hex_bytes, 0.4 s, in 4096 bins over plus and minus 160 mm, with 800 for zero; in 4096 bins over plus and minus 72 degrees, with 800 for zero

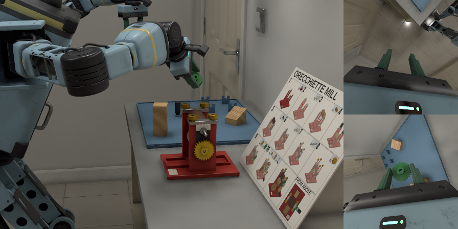R 67 335 1530, 42 69 59, -7 67 -74, 47. L -155 289 2113, 0 100 0, -83 1 -55, 47. Base. Camera 543, 0 28 96, 100 1 0

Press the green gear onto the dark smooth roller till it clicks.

A6ABAB48282C79F9BAA8D800800800800800800930800800800
